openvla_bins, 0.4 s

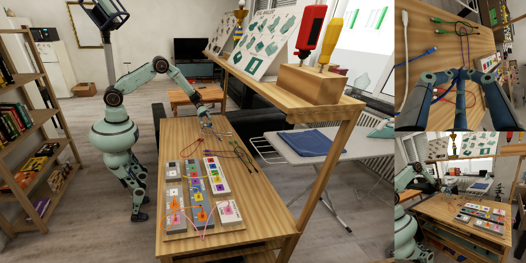R 91 -51 1347, 43 85 -30, -56 -1 -83, 6, tips 0 -13 145, 6 4 143, -11 7 145. Base. Camera 1580, 0 -87 -50

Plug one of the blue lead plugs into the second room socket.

102 84 111 146 152 125 0 128 131 126 125 127 126 132 125 125 128 128 128
